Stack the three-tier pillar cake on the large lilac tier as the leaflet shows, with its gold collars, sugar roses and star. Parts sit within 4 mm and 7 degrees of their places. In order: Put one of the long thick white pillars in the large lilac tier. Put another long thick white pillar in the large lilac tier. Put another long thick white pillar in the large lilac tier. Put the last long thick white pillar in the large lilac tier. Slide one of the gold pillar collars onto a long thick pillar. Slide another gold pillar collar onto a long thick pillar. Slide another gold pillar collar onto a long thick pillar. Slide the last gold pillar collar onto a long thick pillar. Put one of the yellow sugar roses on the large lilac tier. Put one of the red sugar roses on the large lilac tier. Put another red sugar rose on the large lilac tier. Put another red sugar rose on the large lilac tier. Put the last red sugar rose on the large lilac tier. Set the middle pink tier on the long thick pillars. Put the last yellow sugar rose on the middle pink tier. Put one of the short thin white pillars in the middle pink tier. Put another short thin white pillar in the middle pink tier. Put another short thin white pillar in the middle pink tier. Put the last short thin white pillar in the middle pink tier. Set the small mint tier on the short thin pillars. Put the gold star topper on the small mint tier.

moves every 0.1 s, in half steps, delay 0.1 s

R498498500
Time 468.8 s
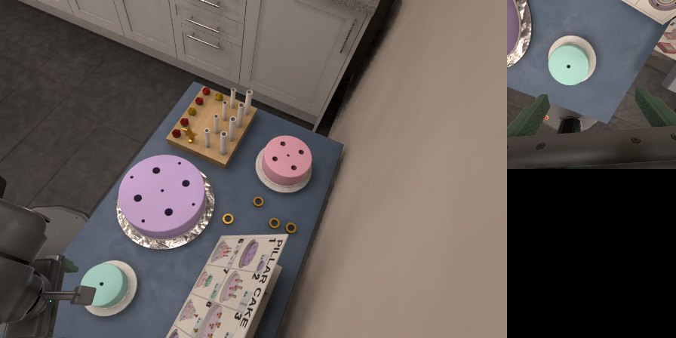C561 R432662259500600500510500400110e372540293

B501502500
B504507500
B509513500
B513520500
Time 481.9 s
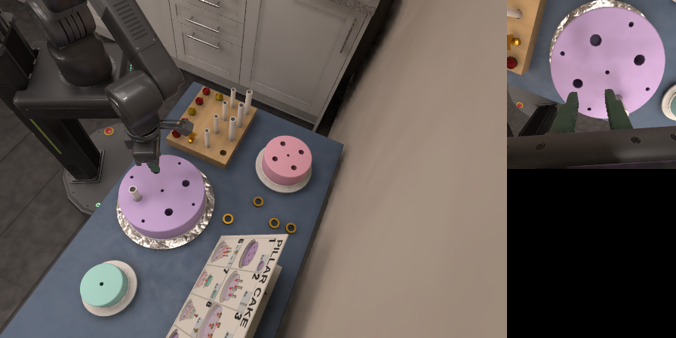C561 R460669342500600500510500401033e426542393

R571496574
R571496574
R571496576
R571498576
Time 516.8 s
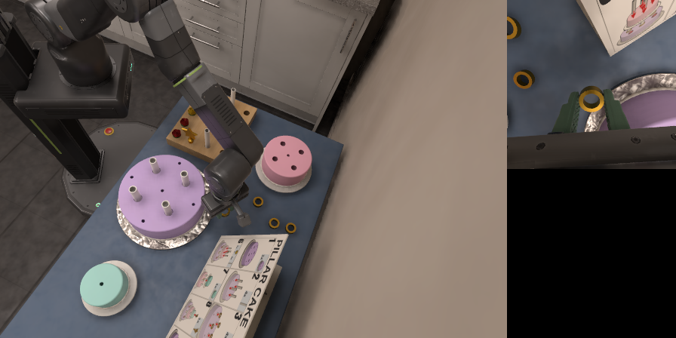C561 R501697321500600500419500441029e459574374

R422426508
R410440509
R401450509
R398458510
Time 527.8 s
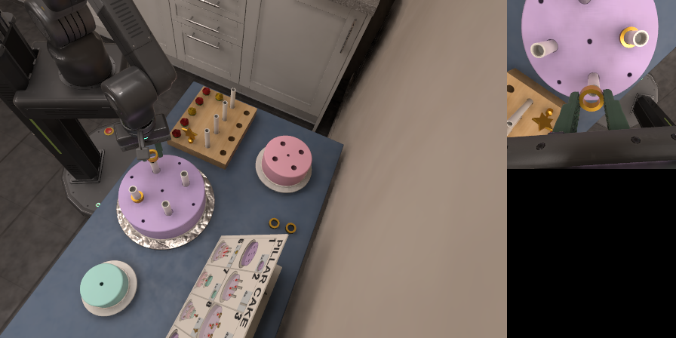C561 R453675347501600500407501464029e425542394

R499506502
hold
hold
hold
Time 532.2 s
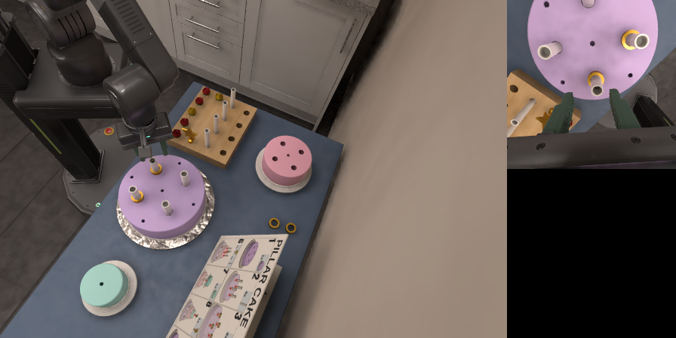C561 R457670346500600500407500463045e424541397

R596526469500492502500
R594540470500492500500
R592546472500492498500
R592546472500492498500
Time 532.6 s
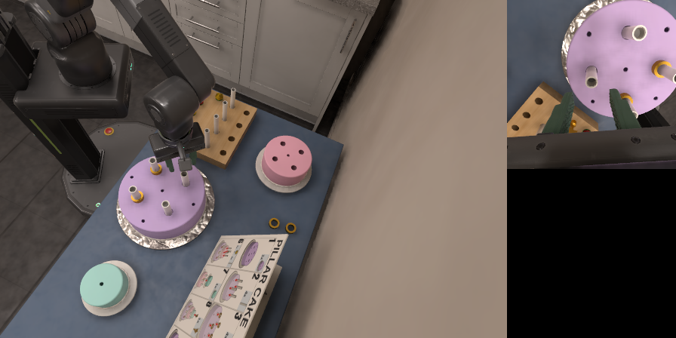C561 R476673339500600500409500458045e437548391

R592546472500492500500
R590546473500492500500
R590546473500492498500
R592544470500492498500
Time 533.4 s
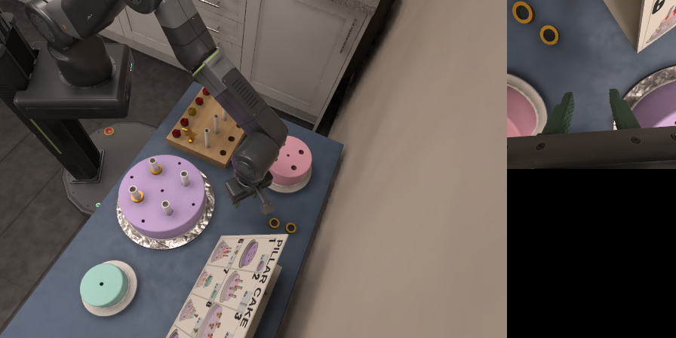C561 R517693326499600501415500447045e466578378

R584546474500492498500
R575548476500492498500
R548544485
R519534495
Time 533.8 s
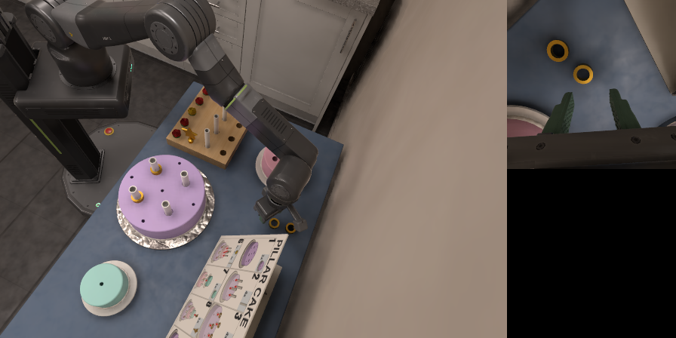C561 R536704320499600500419500442045e477599375

R502518500
hold
R498498500
hold
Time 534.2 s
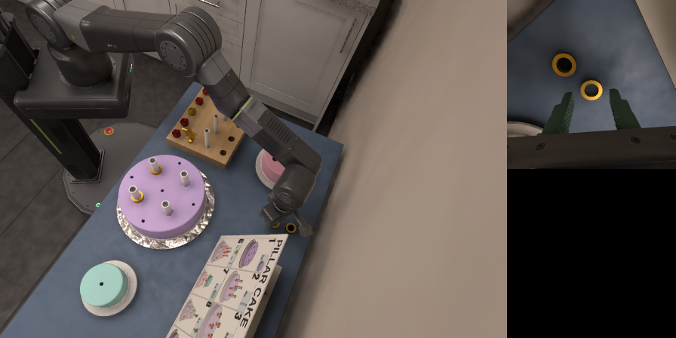C561 R539709319500600500419500441045e479605374

R499498502
R499506502
R500512500
R498522500
R498526500
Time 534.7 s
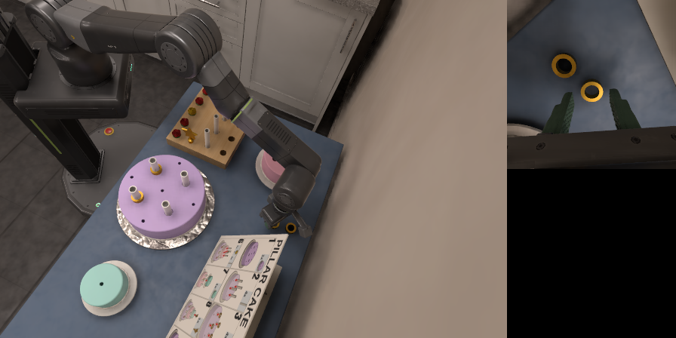C561 R539711319500600500419500441045e479607374

R499524502
R499516502
hold
R498498500
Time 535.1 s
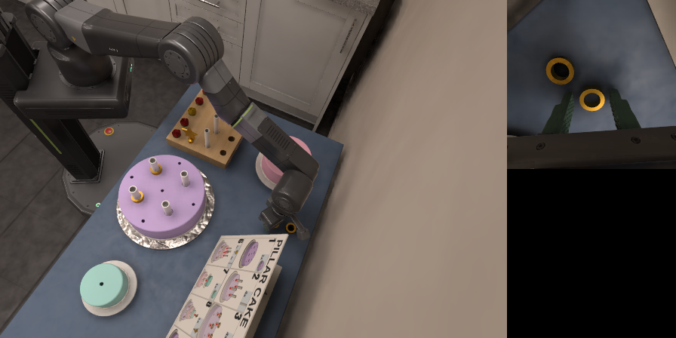C561 R539716319500600500419500441045e480610373

R498498500500500500476
hold
hold
hold
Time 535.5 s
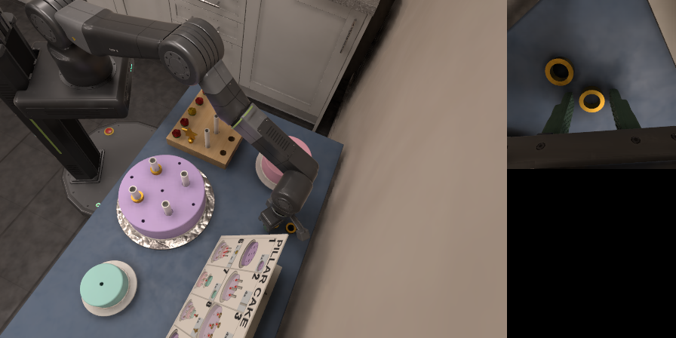C561 R539717319500600500419500441045e480610373

hold
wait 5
R496496501
hold
hold
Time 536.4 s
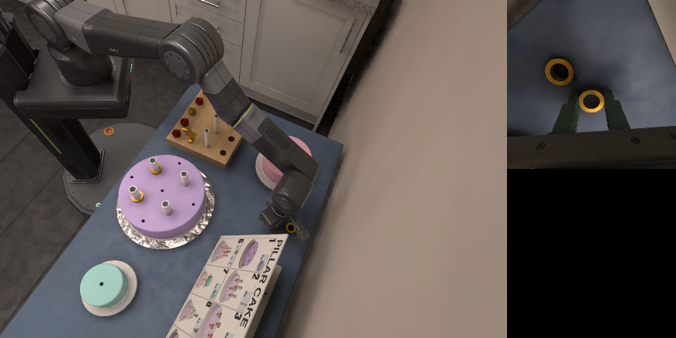C561 R539716319500600500419500441029e480610373

hold
R499482502
R497464503
R490438502
R480422501
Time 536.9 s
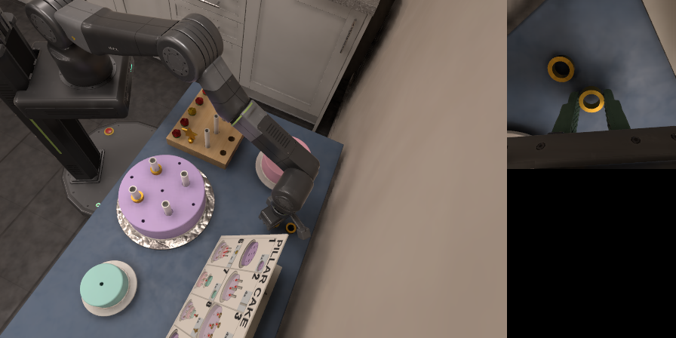C561 R539713319500600500419500441029e479607374

R461412499
R442418499
R428430500
R416444501
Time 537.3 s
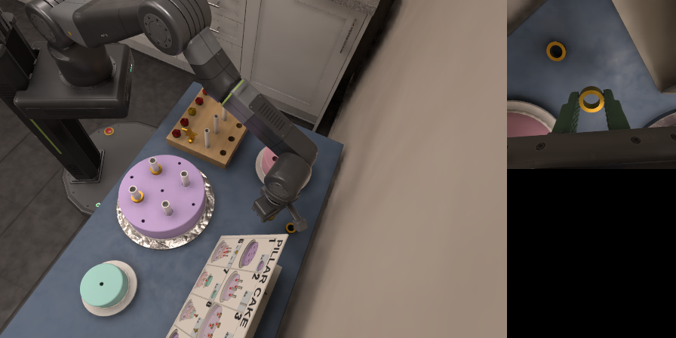C561 R531695319500600500419500441029e473591375

R405458500
R401468499
R401474499
R401474499
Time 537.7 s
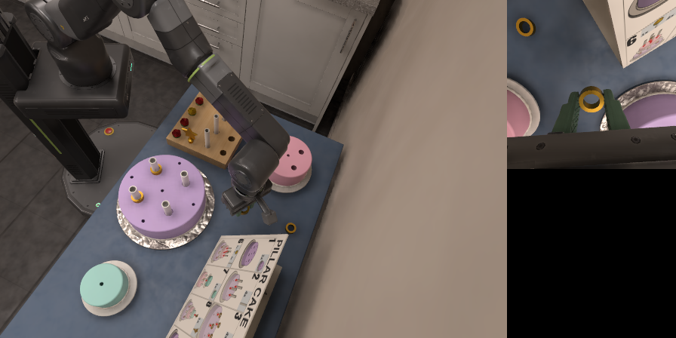C561 R511686318500600500419500441029e461574376

R399474499
R399474499
R401474499
R401474499
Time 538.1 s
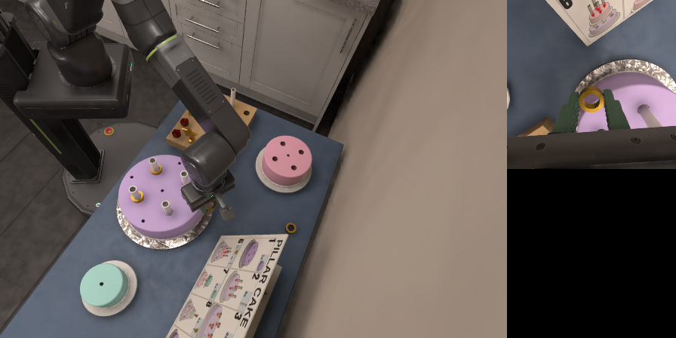C561 R489681318500600500419500441029e448562376

R405476498
R414480500
R440496500
R467510501
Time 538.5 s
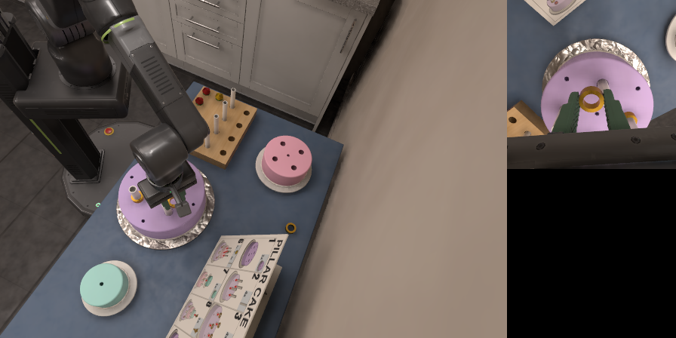C561 R469676317500600500419500441029e436554377

R488512501
hold
hold
hold
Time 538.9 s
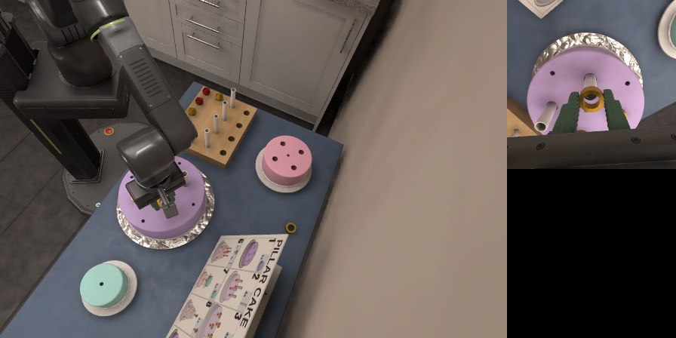C561 R465678317500600500419500441029e435554376

R500500502
R500504502
R500506502
R500506502
R499506502
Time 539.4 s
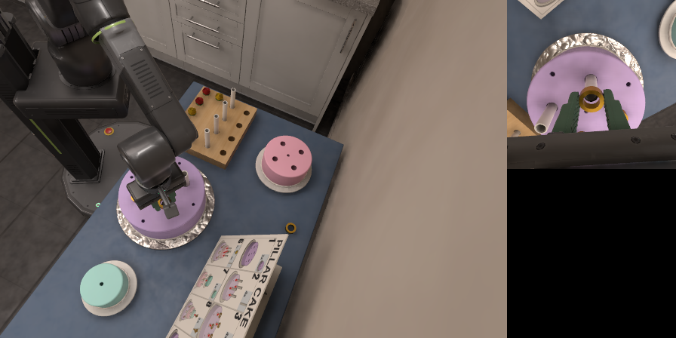C561 R465679317500600500419500441029e435555376

R499506502
hold
hold
hold
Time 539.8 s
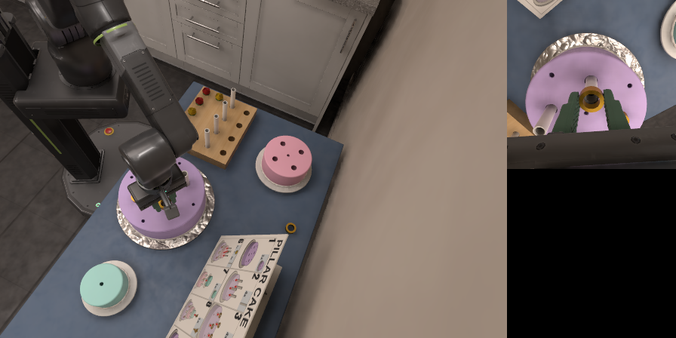C561 R465680317500600500419500441029e436555375

R499512502
R498528500
R500546500
R499552502
R499544502
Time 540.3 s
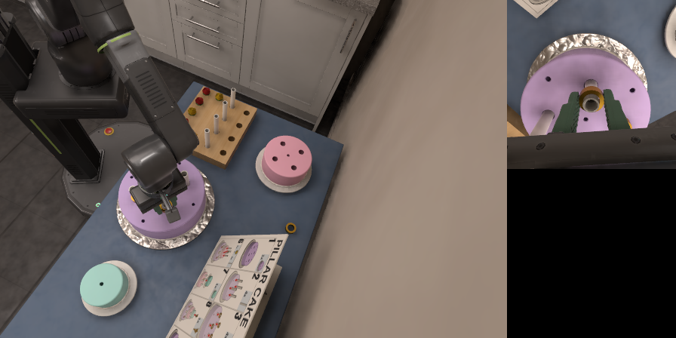C561 R465686317500600500419500441029e438558373

R499528502
R499512502
hold
hold
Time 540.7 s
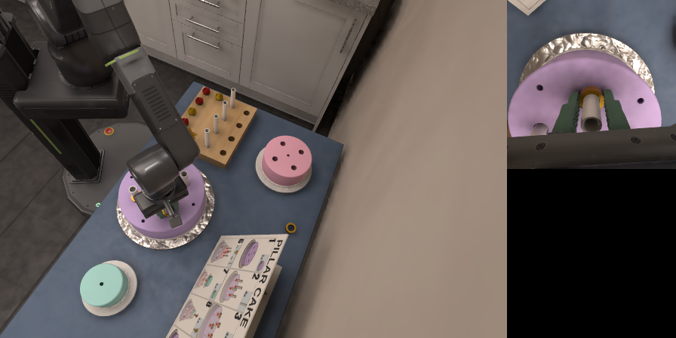C561 R465693317500600500419500441029e441562370

R498498500500500500515
hold
hold
hold
hold
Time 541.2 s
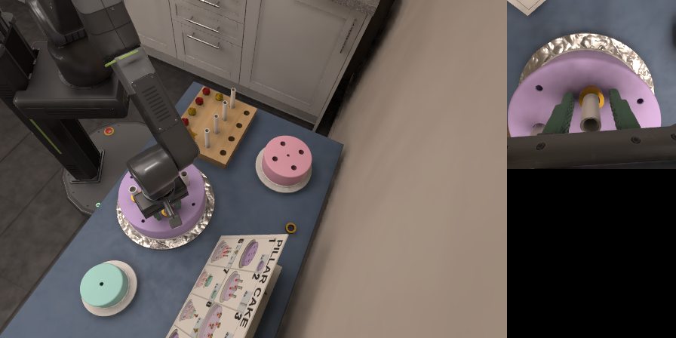C561 R465693317500600500419500441044e441562370

hold
R500484502
R500464502
R499436502
R499414502
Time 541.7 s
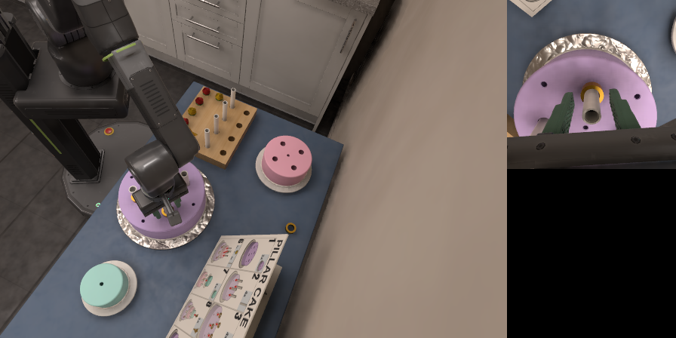C561 R465688317500600500419500441044e440560371

R504404501
R519410502500500498500
R551456500497500497500
R582508501495500495500
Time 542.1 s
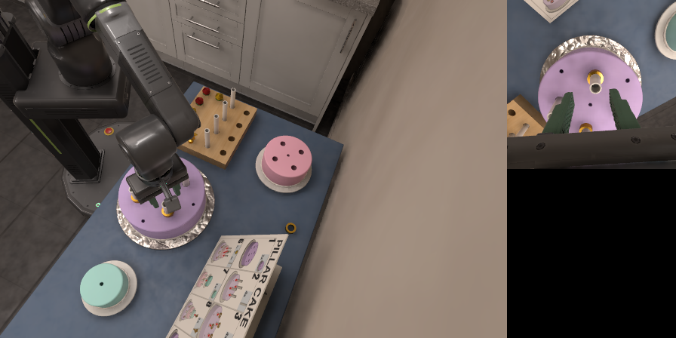C561 R469669317501600499419500441044e433551379

R597538500493500496500
R597542500493500496500
R595540500493500496500
R595540500492500494500
